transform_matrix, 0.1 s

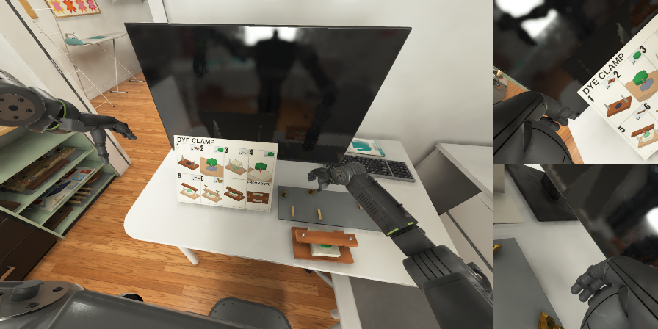R 620 -204 77, -1 0 -100, 90 43 -1, 50, tips 13 8 104, 18 70 105, 3 70 105, -10 71 102, -23 72 92. L 403 402 382, 0 0 -100, -100 0 0, 81, tips 13 10 103, 18 -89 104, 3 -90 105, -11 -90 102, -24 -88 86. Base. Camera 133 15 662, 68 12 -72, 17 -99 0
right matrix: -0.432 0.902 -0.009 0.620 0.902 0.432 -0.001 -0.204 0.003 -0.009 -1.000 0.077; gripper: 0.050; thumb: 0.013 0.008 0.104; index: 0.018 0.070 0.105; middle: 0.003 0.070 0.105; ring: -0.010 0.071 0.102; little: -0.023 0.072 0.092
left matrix: 0.000 -1.000 -0.002 0.403 -1.000 0.000 -0.001 0.402 0.001 0.002 -1.000 0.382; gripper: 0.081; thumb: 0.013 0.010 0.103; index: 0.018 -0.089 0.104; middle: 0.003 -0.090 0.105; ring: -0.011 -0.090 0.102; little: -0.024 -0.088 0.086
base: 0.000 0.000 0.000

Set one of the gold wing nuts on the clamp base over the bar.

right matrix: -0.436 0.900 0.001 0.625 0.900 0.436 -0.005 -0.204 -0.005 -0.001 -1.000 0.071; gripper: 0.051; index: 0.017 0.070 0.105
left matrix: 0.000 -1.000 -0.003 0.403 -1.000 0.000 -0.002 0.402 0.002 0.003 -1.000 0.382
